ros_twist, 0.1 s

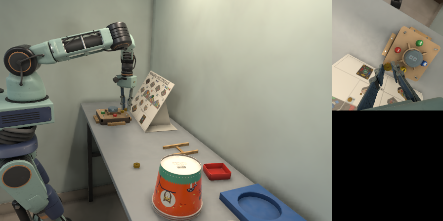R 551 170 97, 0 0 -100, -50 86 0, 25. Base. Camera -119 -1076 543, 58 75 -31, 80 -59 7

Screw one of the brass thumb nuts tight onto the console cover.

twist: {linear: {x: 0.010, y: 0.005, z: -0.018}, angular: {x: 0.00, y: 0.00, z: 0.00}}
gripper: {position: 0.019}
cmd_vel: {linear: {x: 0.000, y: 0.000}, angular: {z: 0.00}}
